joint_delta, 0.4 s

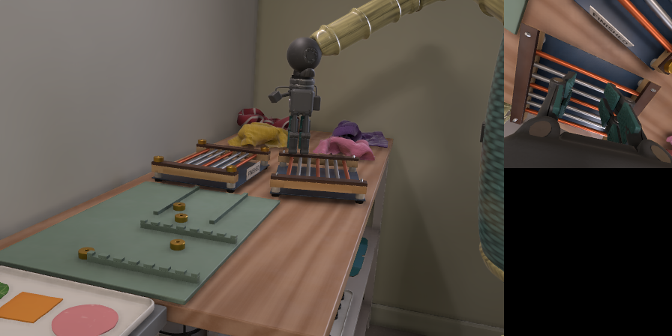R joints 133 52 31 115 -75 -61 17, 659 -348 105, 0 0 -100, 47 -88 0, 51. Torso joints 673. Base. Camera 147 862 366, 46 -86 -24, -88 -48 5

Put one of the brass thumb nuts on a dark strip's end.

R447392564494529532553500 B500500500
